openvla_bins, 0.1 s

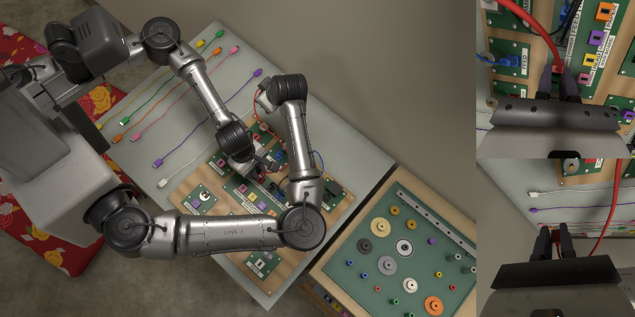R 80 -172 1141, -23 -4 97, -68 72 -13, 17. L 55 36 1177, 39 50 77, -68 72 -13, 17. Base. Camera 1185, 1 -35 -94

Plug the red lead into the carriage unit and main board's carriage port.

128 128 128 128 128 128 0 128 129 130 128 128 128 0 128 128 128
